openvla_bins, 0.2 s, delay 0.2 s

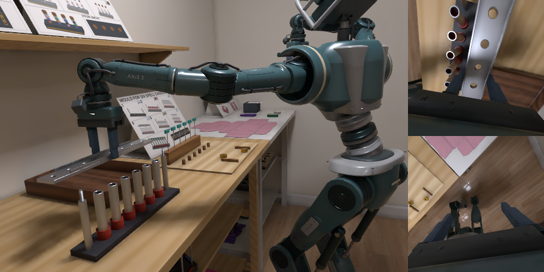R 439 -318 1412, 5 97 23, 80 -18 58, 110. L -255 45 775, 6 98 21, -91 -3 40, 50. Base. Camera 377, -5 -97 -23

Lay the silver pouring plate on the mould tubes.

128 128 128 128 128 128 255 146 129 121 129 128 128 89 128 128 128
